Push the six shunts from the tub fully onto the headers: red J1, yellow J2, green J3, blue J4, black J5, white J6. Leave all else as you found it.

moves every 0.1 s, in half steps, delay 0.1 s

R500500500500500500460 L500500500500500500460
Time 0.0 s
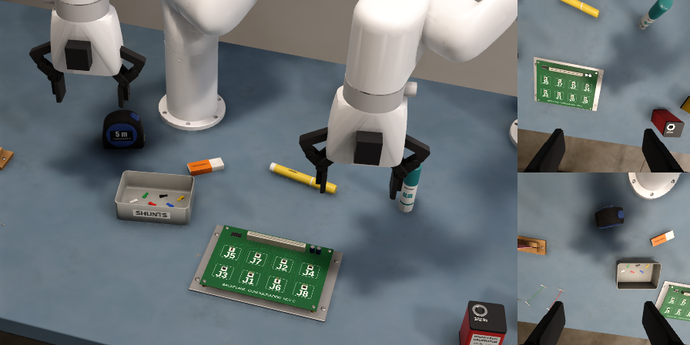C541 R439704518500600500600500492089e513623593 L538702469500600500600500492089e618617535

R506504497500484500460 L498502498498486502460
R513508496500460502460 L493504493497464507460
R523516494503430504460 L486506490498436512460
R531522493505404503460 L484510486499412518460
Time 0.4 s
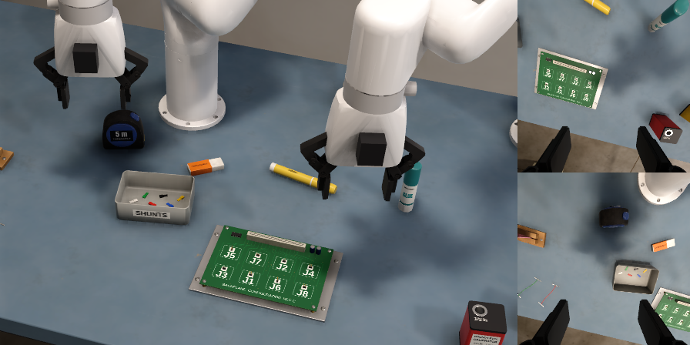C541 R442706517498600501596501526069e511622596 L536703467495600498597506523065e618616536

R535528492507388503460 L480514489499398520460
R536526494507382503460 L478514489502394524460
R532526497507382503460 L474514492506394525460
R530526499507384503466 L474516490508394527466
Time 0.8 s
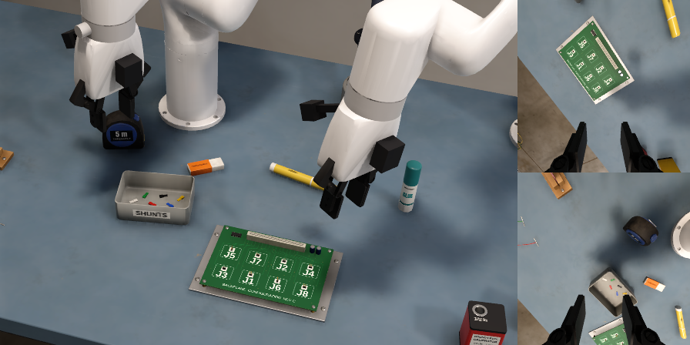C541 R448710516495600503555500583037e503621603 L532705465484598493562516577033e618616538

R529528501508384501500 L471518495513396528500
R524526500510382500500 L467518497515396532500
R520526501512384500500 L466516493518398534500
R518528501512384500500 L463518496522398535500
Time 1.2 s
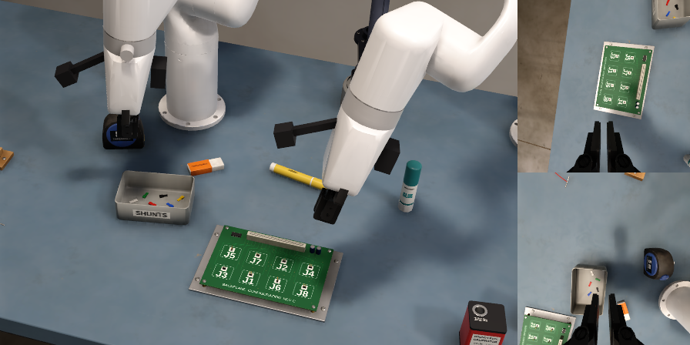C541 R454717516491599505466492594012e494620608 L524709464470594485482509598007e617616538

R514526502514386500500 L461518494526402534500
R512526498514386500500 L458516493528404536500
R510524496516386499500 L456514493530404538500
R509526494518386497500 L454512493535406541500
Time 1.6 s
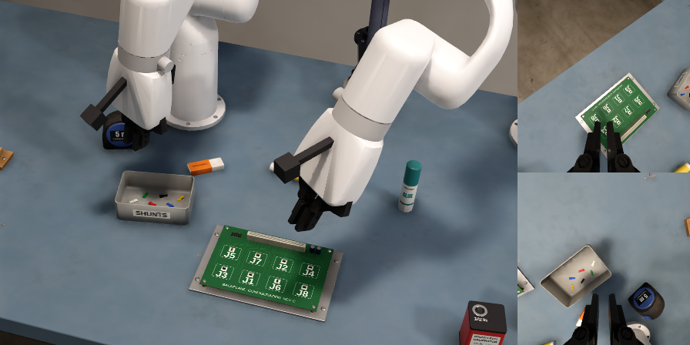C541 R456721516487599507414485549012e485617607 L517711463460589481430484570007e613618537

R506524489518384497500 L458512491535414539500
R506526487520384497500 L462510488532426535500
R504526485520386497500 L470504491525444526500
R504528485522386496500 L479504493519460519500
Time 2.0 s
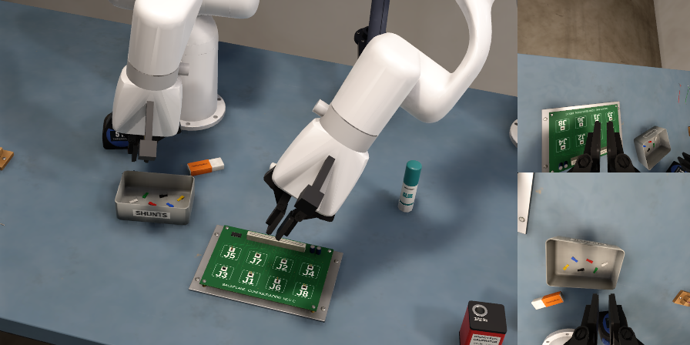C541 R457727513483598508406487468012e477613600 L510714461450583476413454519007e608620536

R503526483519396495500 L487500496510476513500
R506524485519408495500
R502518488515428495500
R501514492510448498500 L498500502
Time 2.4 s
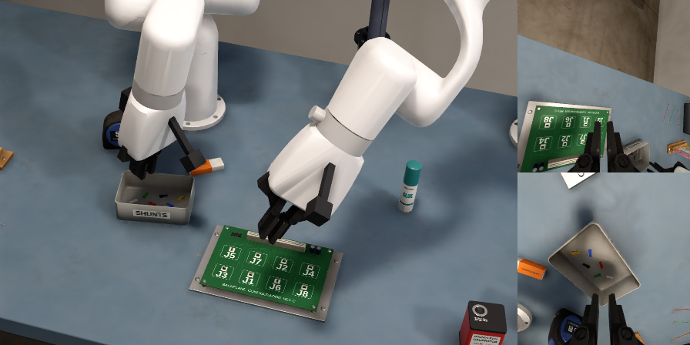C541 R458731511481598510445498416012e473611591 L508714460448582475415449508007e607621535

R499508494506470499500
hold
R500500498
hold
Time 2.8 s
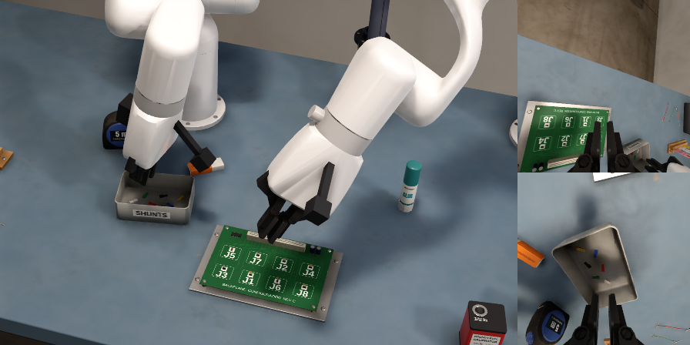C541 R458733510480597510457500410012e472610589 L508714460448582475415449508007e607621535

hold
R500526502
R501552504
R501564508
R500550500
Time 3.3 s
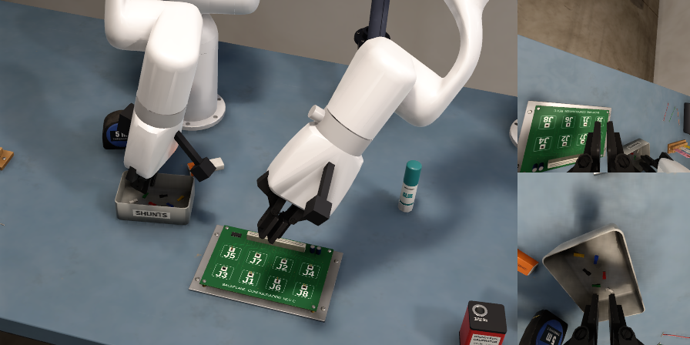C541 R458742510480597510457500410012e473609580 L508714460448582475415449508007e607621535

R500536500
R500522500
R500508498
hold
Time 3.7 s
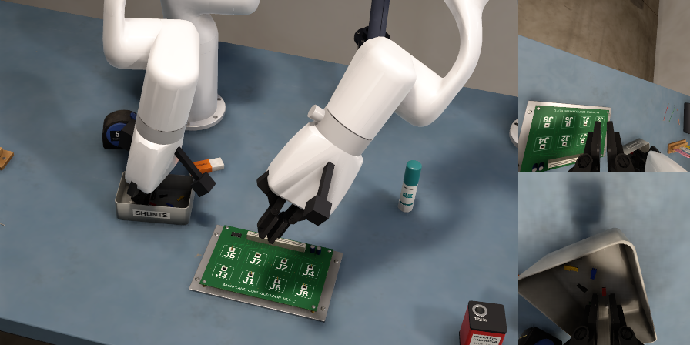C541 R458745510480597510457500410012e473609574 L508714460448582475415449508007e607621535

hold
R500502502500500500494
R500502502500500500494
R500502502500500500494
hold
R500502500500500500495
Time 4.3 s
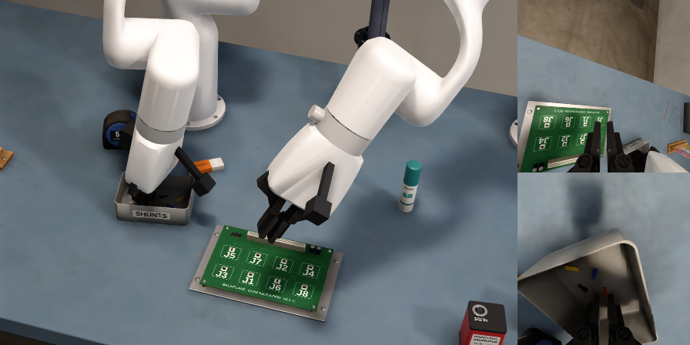C541 R458745510480597510457500410005e473609574 L508714460448582475415449508007e607621535

hold
hold
hold
hold
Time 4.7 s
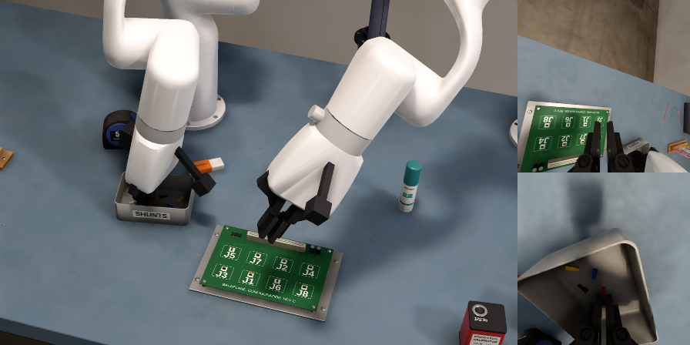C541 R458745510480597510457500410004e473609574 L508714460448582475415449508007e607621535

hold
R498492500
R498478500
R500450500
R504428497499500496500
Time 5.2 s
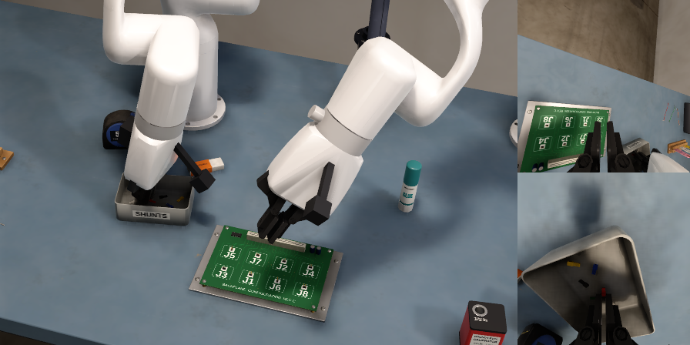C541 R458739510480598509457499410004e473609580 L508714460448582475415449508007e607621535

R516422475498500476500
R533432452497500454500
R551450427496498438500
R563466415493498432500 L500500500
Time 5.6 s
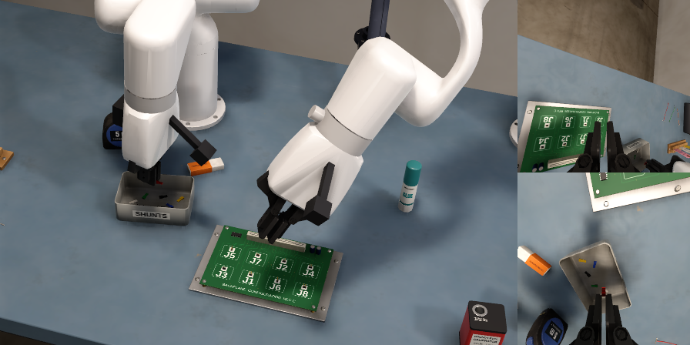C541 R464727502505600506458508409004e469610587 L508714460448582475415449508007e607621535

R568480410493500430500
R572484407491500431500
R574490407489500431500
R578494406487500431500 L498500500
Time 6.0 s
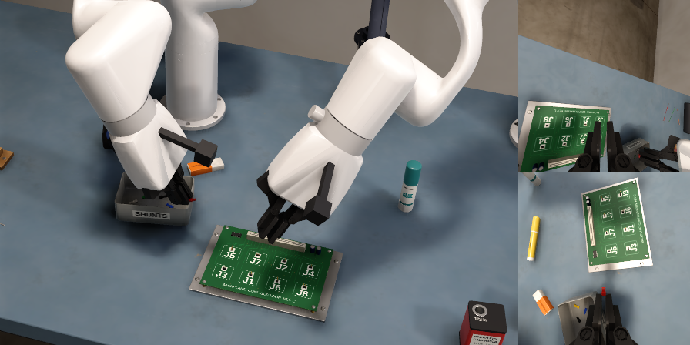C541 R479724484550587502466522408004e470609567 L508714460448582475415449508007e607621535

R571498415486502437500 L486498502
R565500429487502445500 L475496506
R549500450492504461500 L475498508
R537502468494502473500 L485504505
